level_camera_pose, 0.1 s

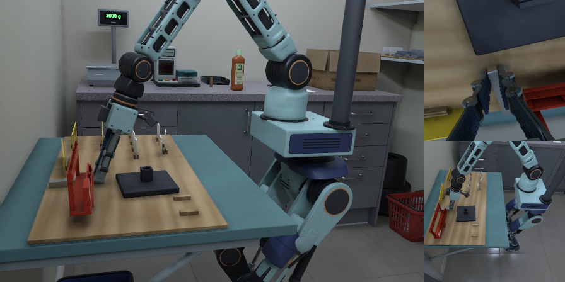R -266 344 939, -30 94 -14, 40 0 -91, 15. Base. Camera 380, 1 26 97, 100 -5 0
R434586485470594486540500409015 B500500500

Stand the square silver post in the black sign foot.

R434580485471595488538499407000
